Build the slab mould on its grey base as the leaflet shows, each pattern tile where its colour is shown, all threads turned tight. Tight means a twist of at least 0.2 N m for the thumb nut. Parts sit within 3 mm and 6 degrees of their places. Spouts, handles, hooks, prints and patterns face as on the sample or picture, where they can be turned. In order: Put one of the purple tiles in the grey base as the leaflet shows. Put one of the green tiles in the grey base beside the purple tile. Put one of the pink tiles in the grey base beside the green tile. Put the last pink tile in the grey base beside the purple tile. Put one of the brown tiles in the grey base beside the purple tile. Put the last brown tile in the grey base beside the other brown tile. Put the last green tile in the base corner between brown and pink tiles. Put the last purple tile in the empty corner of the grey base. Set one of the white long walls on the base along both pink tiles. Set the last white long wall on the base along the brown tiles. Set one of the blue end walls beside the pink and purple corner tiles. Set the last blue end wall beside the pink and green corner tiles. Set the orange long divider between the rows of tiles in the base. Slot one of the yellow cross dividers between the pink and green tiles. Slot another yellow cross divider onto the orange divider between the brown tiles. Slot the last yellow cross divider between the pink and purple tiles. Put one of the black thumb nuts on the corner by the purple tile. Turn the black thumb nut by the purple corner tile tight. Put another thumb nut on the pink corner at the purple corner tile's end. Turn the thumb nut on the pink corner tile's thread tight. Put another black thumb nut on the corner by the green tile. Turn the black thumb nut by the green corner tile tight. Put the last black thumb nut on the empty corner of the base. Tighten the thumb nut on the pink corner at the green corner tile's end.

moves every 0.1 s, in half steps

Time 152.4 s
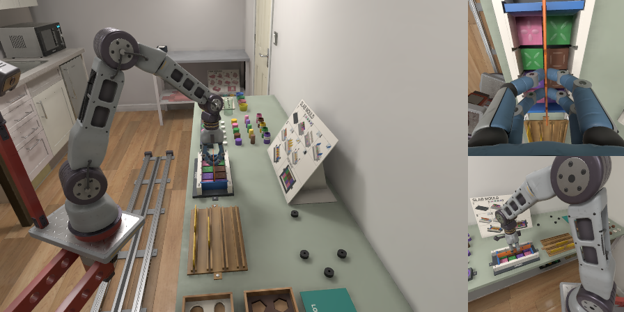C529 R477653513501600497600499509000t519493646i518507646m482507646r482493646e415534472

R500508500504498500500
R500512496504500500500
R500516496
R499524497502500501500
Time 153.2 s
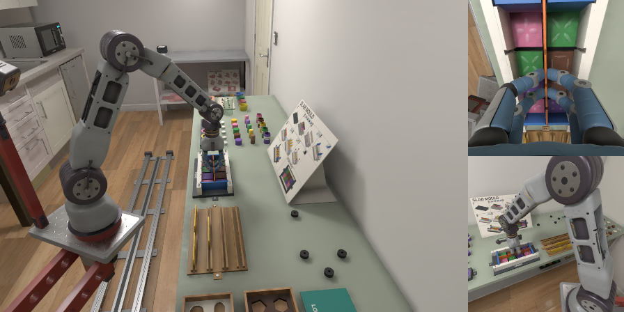C529 R477661513500600499600500510000t519493646i518507646m482507646r482493646e419536473

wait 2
R500502500t500512494i500482491m500482491r500517491
Rt500504498i500493497m500494497r500506497
Rt500499500i500501500m500501500r500499500
hold
R500502500
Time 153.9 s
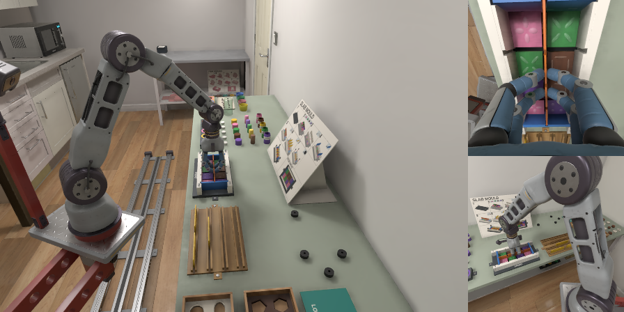C529 R477661513500600500600500510002t519491647i518509647m482509646r482491646e419536473

Rt500499500i500501500m500501500r500499500
R500500500t500497500i500502500m500503500r500497500
R500496500t500495500i500505500m500505500r500495500
R500488500
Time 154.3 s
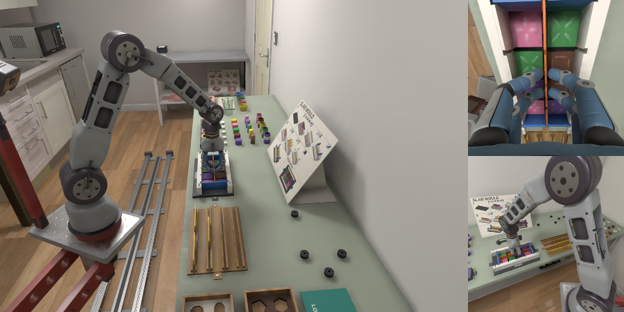C529 R477661513500600499600500510009t519487647i518512647m482512646r482488646e419536473

R501474498i500503500
R498448487m500501500
R496426470
R491422441
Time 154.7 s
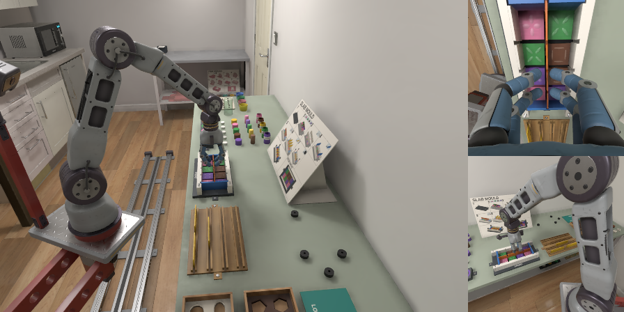C529 R477649509501600500600499510012t519486647i518514647m482514646r482486646e413532469

R486436413
R482456395
R480472386500502500500
R479486384
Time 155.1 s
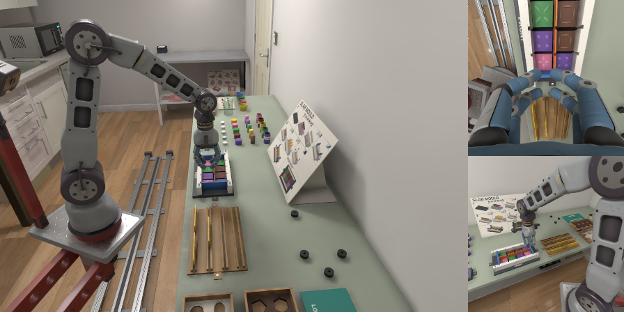C529 R473641487501600500600499509012t519486647i518514647m482514646r482486646e402527457

R480492382
R482498383499500502500
R482502383
R480510382
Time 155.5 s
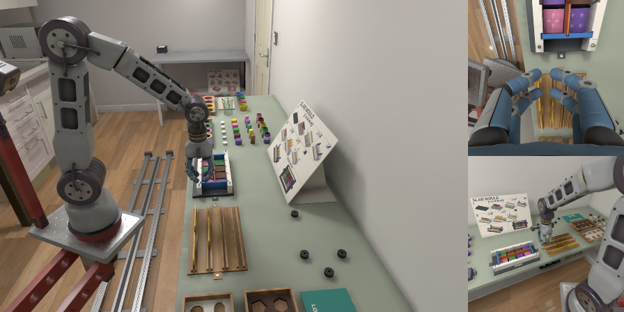C529 R470641466500600501600500509012t519486647i518514647m482514646r482486646e394524449

R482518383
R482532387
R484548400
R487556431
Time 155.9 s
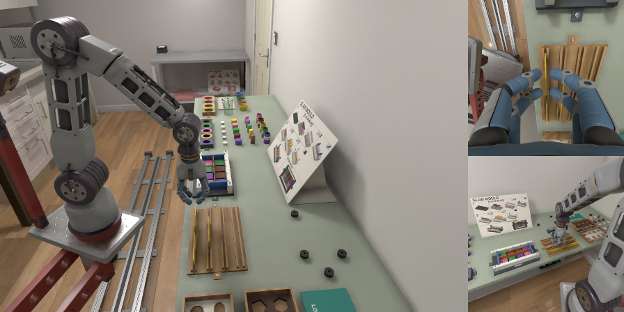C529 R466647444500600501600500509012t519486647i518514647m482514646r482486646e393524445

R495552463
R498534487
hold
hold
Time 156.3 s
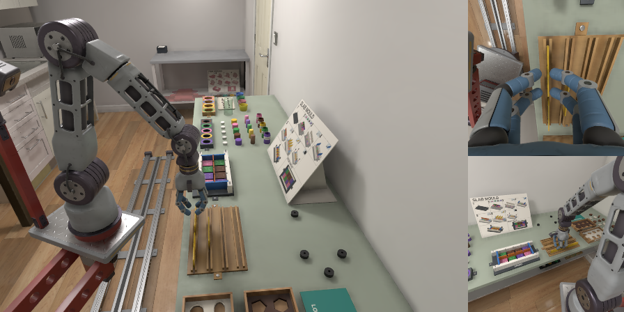C529 R465654439500600500600500509012t519486647i518514647m482514646r482486646e398525443

R502500501500502500500
hold
hold
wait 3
R504514500
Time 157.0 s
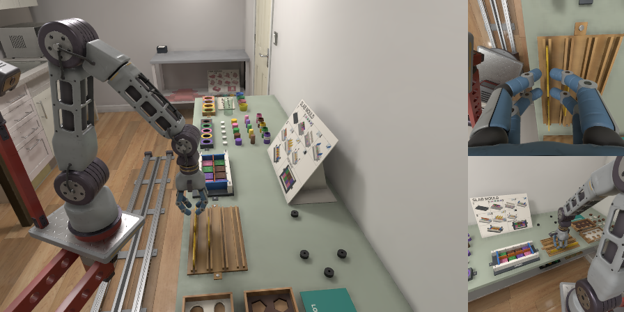C529 R465654439500600500600500508012t519486647i518514647m482514646r482486646e398525443

R508530502t500505499i500493498m500494498r500506498
R507540504500498500500t500501500i500499500m500499500r500501500
R502536501t500503499i500496499m500497499r500503499
R500524500t500508497i500489496m500489496r500511496
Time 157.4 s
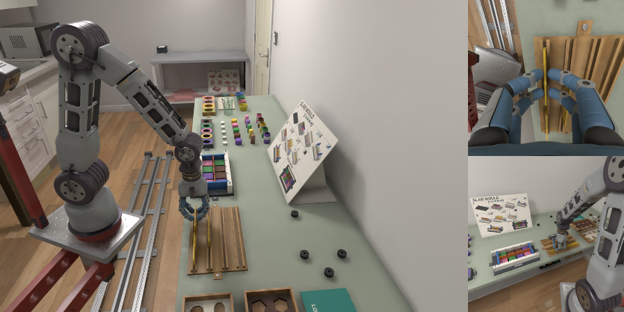C529 R466661439500600500600500509005t519489646i518510646m482511645r482489645e405526443

Rt499500500i500499500m500501500r500499500
Ri500503502m500503502r500497502
Rt500496502i500505502
Rt500498501i500503501
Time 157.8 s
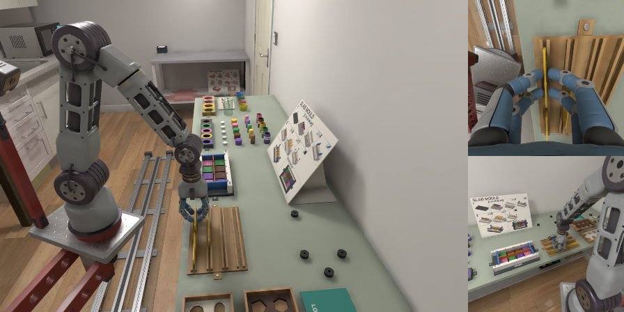C529 R466662439500600500600500509007t518488647i518511647m482512647r482488647e406527443

Ri500501500
Rt500501500i500499500
R500502500t500505500i500495500m500496500r500504500
Rt500506500i500495500m500495500r500505500
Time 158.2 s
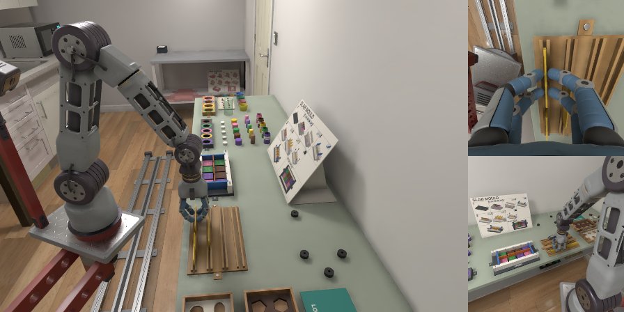C529 R466662439500600500600500509003t518491647i518510647m482510647r482489647e406527443

R500502500t500506500i500494500m500495500r500505500
Rt500501500i500499500r500506500
Rt500507496i500489494m500490495r500509495
Rt500514493i500480489m500481490r500518490
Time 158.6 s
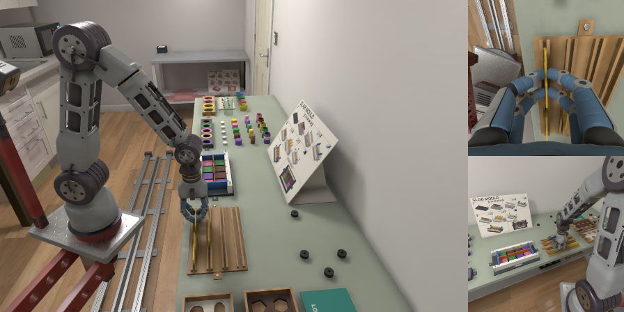C529 R466662439500600500600500509000t518493647i518508647m482508647r482492647e406527443

R499488502t500518490i500474485m500475485r500523486
R501464503500502500500m500477487
R501434514500508500500
R504412530500516500500
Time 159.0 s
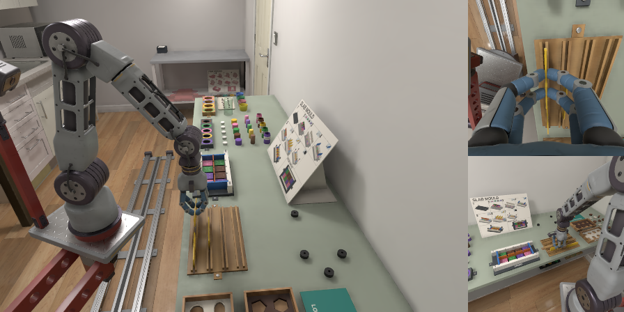C529 R467653441500600500600500505000t518493646i518508646m482507646r482493646e400525444

R506412551500526500500
R509426567500536500500
R509448576500540500500
R508464577502540501500
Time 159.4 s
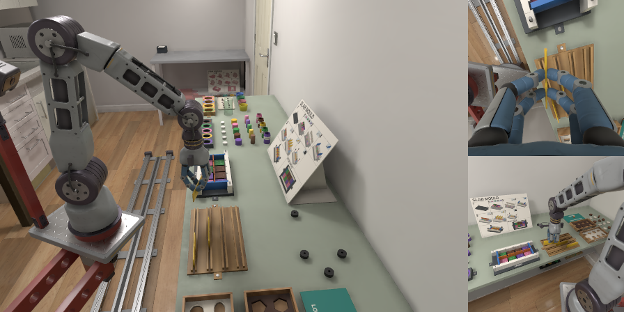C529 R468639455501600499598499481000t518494646i518508646m482507646r482493646e390524446

R510478578502540501500
R510486578502542501500
R510492578500542500500
R508498577500542500500
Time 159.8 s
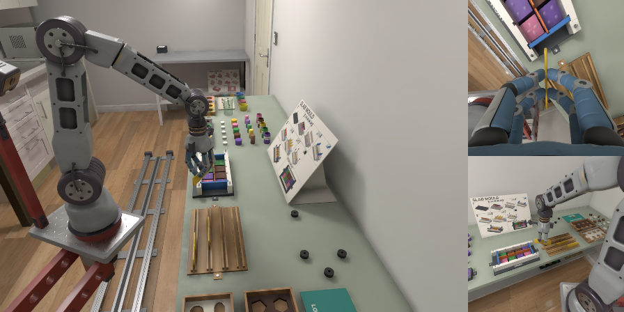C529 R470636471500600500589500454000t518494646i518508646m482507646r482493646e392524449

R510500578501540498500
R510500578503540499500
R510500578502542501500
R508500577500542500500
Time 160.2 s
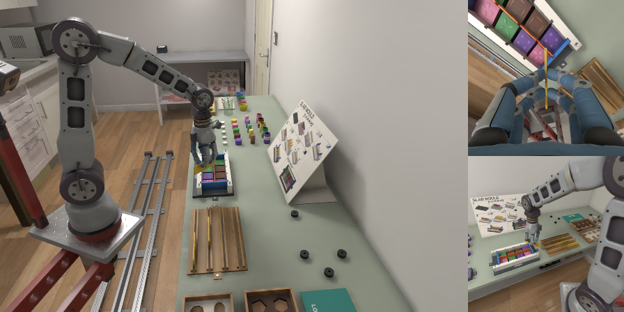C529 R472636487500600500572500430000t518494646i518508646m482507646r482493646e397525453

R507502579500542500500
R509502580501540498500
R510504578503540499500
R508504577503542499500
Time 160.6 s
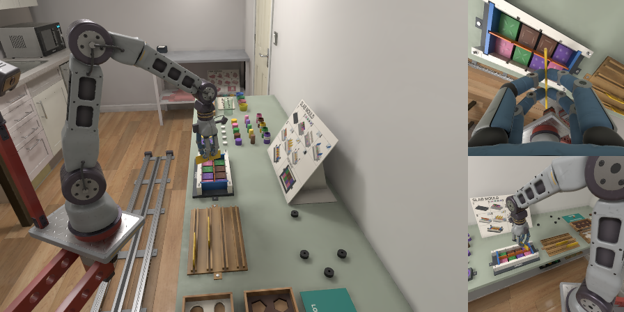C529 R474637503501600500550500413000t518494646i518508646m482507646r482493646e402527460

R508510577500542500500
R510516578500540500500
R510526578500540500500
R509538576502540501500
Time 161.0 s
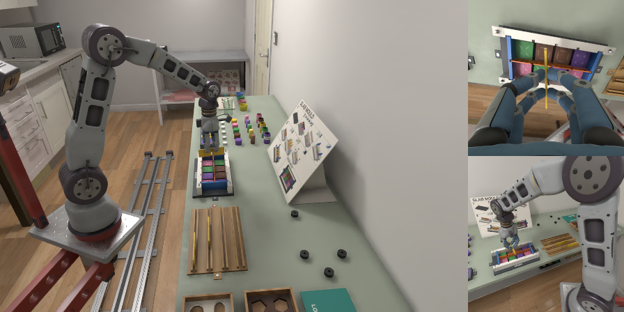C529 R475641519501600500523500403000t518494646i518508646m482507646r482493646e409530468

R506550560500532500500
R505552537501520498500
R501540519501510498500
hold
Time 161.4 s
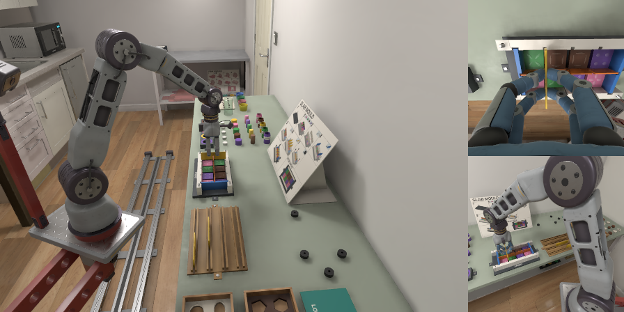C529 R476650526501600500510500400000t518494646i518508646m482507646r482493646e415535476

R500504500
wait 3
R500500500
hold
hold
R499502502499500506500
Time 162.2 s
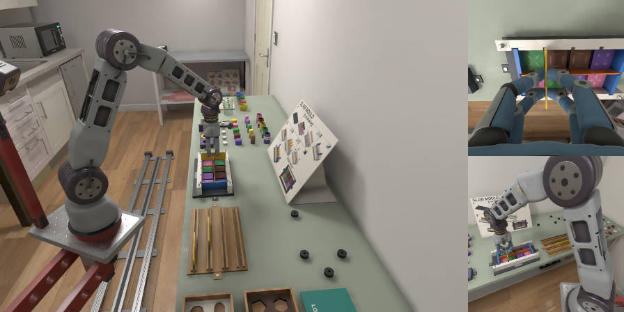C529 R476650526501600500510500400000t518494646i518508646m482507646r482493646e415535476

R499504502498500512500
R501510503
R500512500
R502510501
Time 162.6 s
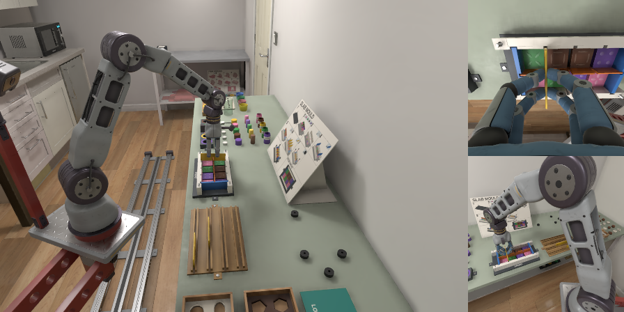C529 R476652526495600499510499400000t518494646i518508646m482507646r482493646e418537478

R504506500
R504504500499500497500
R500508500501500494500
R496512500500500491500
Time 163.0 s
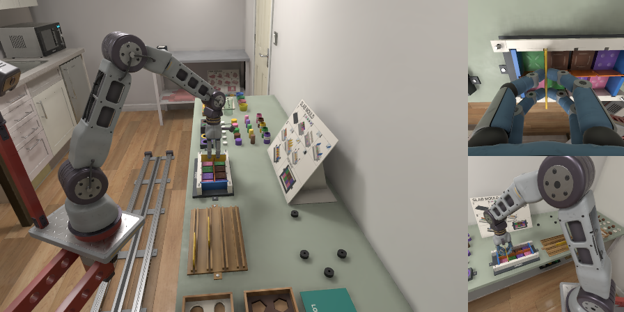C529 R477653526496600499510499400000t518494646i518508646m482507646r482493646e418537478

R494518499500500491500
R496522500
R498528499
R500530500
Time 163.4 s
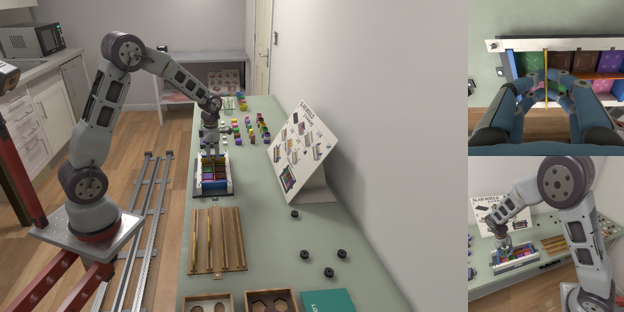C529 R476657526501600499510499400000t518494646i518508646m482507646r482493646e418537479

R500528500
R500516500
hold
hold
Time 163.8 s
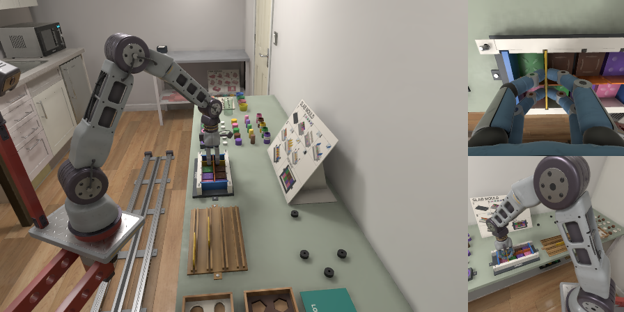C529 R476661526501600499510499400000t518493646i518508646m482507646r482493646e419538480

Rt500512494i500481491m500483492r500517492
Rt500504498i500493497m500494497r500506497
R500500500t500499500i500501500m500501500r500499500
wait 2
Rt500499500i500500499m500501500r500500499
Rt500497500i500502500m500503500r500497500
R500498500t500494500i500505500m500505500r500495500
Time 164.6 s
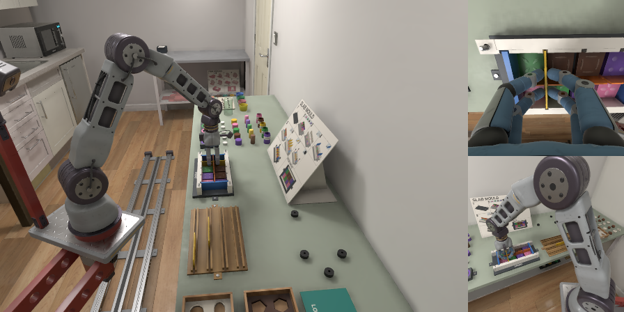C529 R476661526501600499510499400005t518490647i518511646m482511646r482490646e419538480

R500488500
R499474497500502500500t500498500i500503500m500502500
R501450482500508500500i500501500
R501432464500516500500
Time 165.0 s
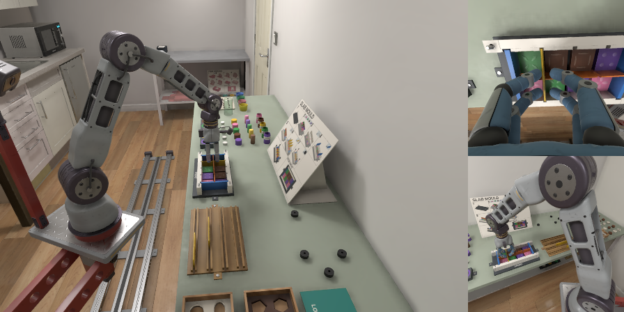C529 R476654524501600499506499400012t518486647i518514646m482514646r482486646e417536478

R502434437500528500500
R503452420500536500500
R504470409500542500500
R503480408500542500500
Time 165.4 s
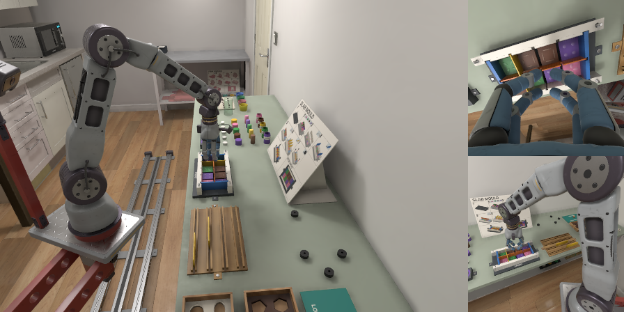C529 R477645508501600500481500402012t518486647i518514646m482514646r482486646e410530467

R503488408500542500500
R503492408500542500500
R503496408500542500500
R502498410500540500500
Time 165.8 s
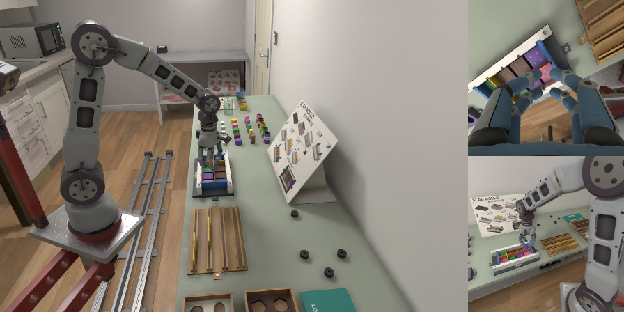C529 R477643489501600500453501412012t518486647i518514646m482514646r482486646e405528458

R503498411498540499500
R504500409497542501500
R503500408499542502500
R503500408500542500500
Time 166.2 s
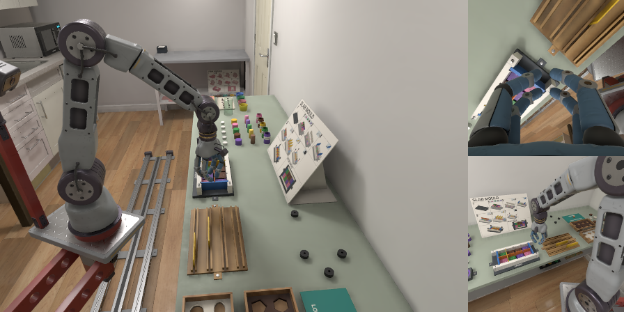C529 R477643470500600500430500429012t518486647i518514646m482514646r482486646e403526452

R503500408498542499500
R503502408498542499500
R503504411500540500500
R503504411500540500500
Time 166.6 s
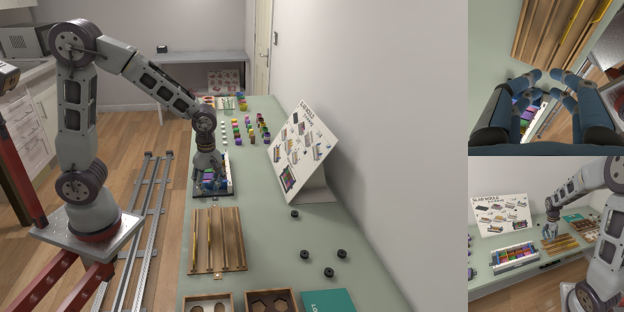C529 R478644452501600501412501452012t518486647i518514646m482514646r482486646e401526447

R504508409499540502500
R503512408497542501500
R503522408498542499500
R501530414498540499500
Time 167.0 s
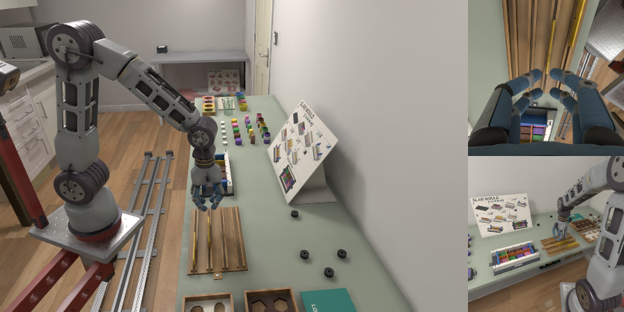C529 R479647433501600500402501480012t518486647i518514646m482514646r482486646e403526442

R502540435500530500500
R502542460500518500500
R501528482
R501512494497502501500
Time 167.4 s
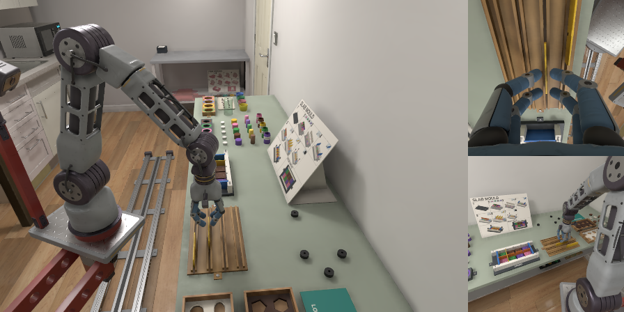C529 R479654425501600500400501491012t518486647i518514646m482514646r482486646e409528439

hold
hold
hold
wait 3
R500508496t500502500i500498500m500498500r500502500
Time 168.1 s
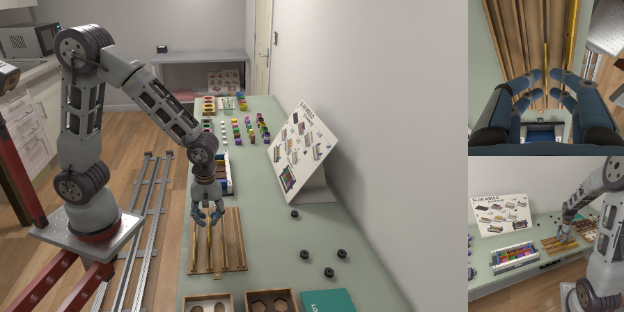C529 R479654425500600499400500491012t518486647i518514646m482514646r482486646e409528439

R502518492t500505498i500494498m500494498r500506498
R502528492t500501500i500499500m500499500r500500501
R500532496t500502499i500497499m500497499r500503499
R499530497t500507497i500490496m500490496r500510496
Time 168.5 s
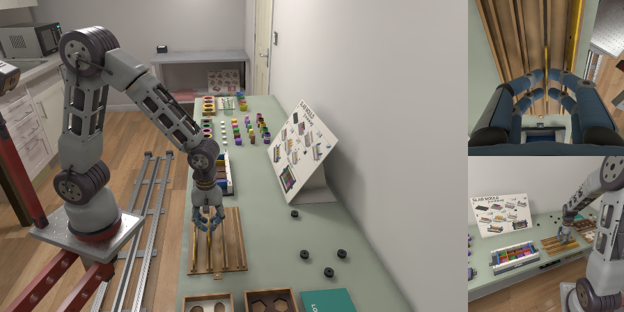C529 R479658424500600500400500491006t518489646i518511646m482511646r482489646e413529438

R498526499t500499501i500501501m500501501r500500501
R500516500r500497502
Rt500495502i500506503m500506503r500494503
R500504500m500503501
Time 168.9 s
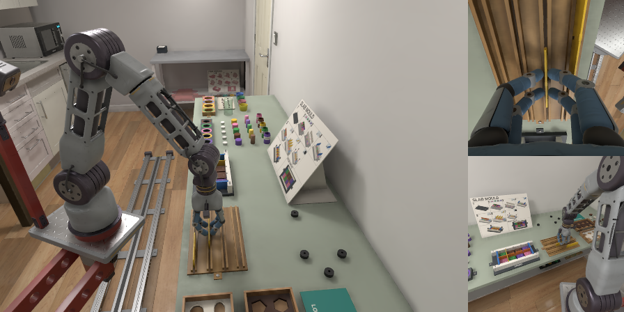C529 R479662424500600500400500491005t518489646i518511646m482510646r482490646e416530437

Ri500501500m500501500r500499500
hold
Rt500504500i500496500m500496500r500504500
R500500500t500505500i500495500m500495500r500505500
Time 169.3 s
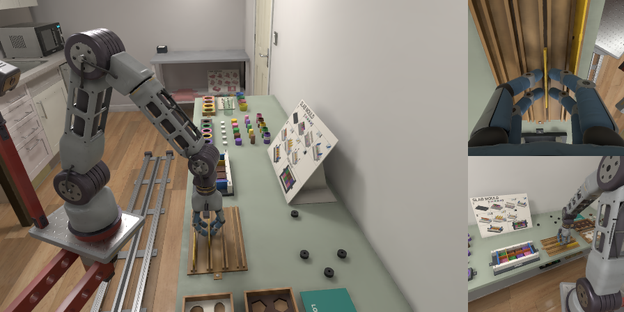C529 R479662424500600499400500491007t518489647i518511647m482511647r482489647e416530437

R500502500t500505500i500495500m500495500r500505500
Rm500495500r500506500
Rt500506497i500490495m500491495r500509495
Rt500512494i500481490m500482490r500518490
